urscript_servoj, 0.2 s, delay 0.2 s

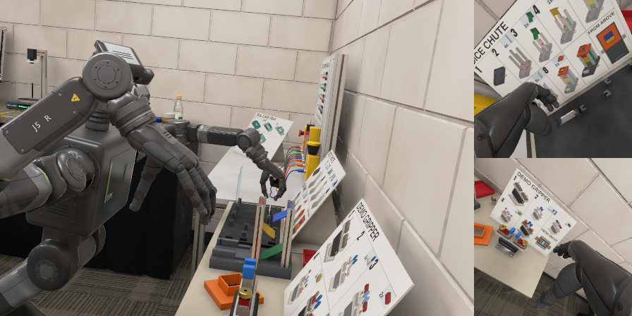R joints 41 95 12 109 98 -96 20, 361 -448 297, 0 0 -100, 100 0 0, 96, tips 15 -12 123, 21 106 124, 4 106 125, -13 107 122, -28 104 102. L joints 107 78 -96 102 77 -59 27, 524 416 88, 0 -1 -100, -100 2 0, 19, tips 15 -30 124, 24 -64 126, 6 -64 125, -10 -41 66, -22 -39 59. Torso joints 203. Base. Camera 511 -1090 524, -8 98 -20, 99 10 10
servoj([0.7131, 1.6628, 0.2081, 1.9061, 1.7059, -1.6739, 0.3558]) # right
rq_move(0) # right
set_thumb([0.015, -0.012, 0.123]) # right
set_index([0.021, 0.106, 0.124]) # right
set_middle([0.004, 0.106, 0.125]) # right
set_ring([-0.013, 0.107, 0.122]) # right
set_little([-0.028, 0.104, 0.102]) # right
servoj([1.8711, 1.3592, -1.6689, 1.7784, 1.3522, -1.0310, 0.4654]) # left
rq_move(204) # left
set_thumb([0.015, -0.030, 0.124]) # left
set_index([0.024, -0.064, 0.126]) # left
set_middle([0.006, -0.064, 0.125]) # left
set_ring([-0.010, -0.041, 0.066]) # left
set_little([-0.022, -0.039, 0.059]) # left
set_torso([0.203])
set_base([0.000, 0.000, 0.0000])

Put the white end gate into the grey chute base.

servoj([1.8181, 1.3664, -1.6863, 1.7648, 1.3267, -0.9641, 0.4628]) # left
set_ring([-0.010, -0.041, 0.065]) # left
set_little([-0.021, -0.039, 0.060]) # left
set_base([0.000, 0.000, 0.0001])
